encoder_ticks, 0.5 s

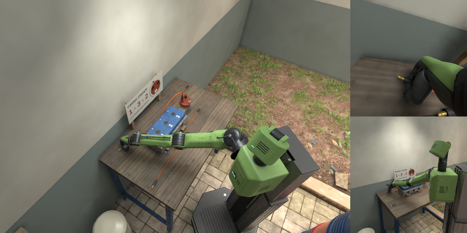R joints 49 30 26 -43 59, 658 -541 -4, 30 11 -95, 34 -94 0, 4, tips 18 33 107, 18 59 108, 6 45 62, -10 43 56. Torso joints 684. Base. Camera 551 335 1389, -18 -59 -78, -96 28 1
2604,2386,2347,1563,2722,4,18,33,107,18,59,108,6,45,62,-10,43,56,684,0,0,2048

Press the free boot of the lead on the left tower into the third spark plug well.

2576,2402,2512,1406,2652,0,21,57,92,23,35,91,6,44,65,-10,43,57,684,0,0,2048
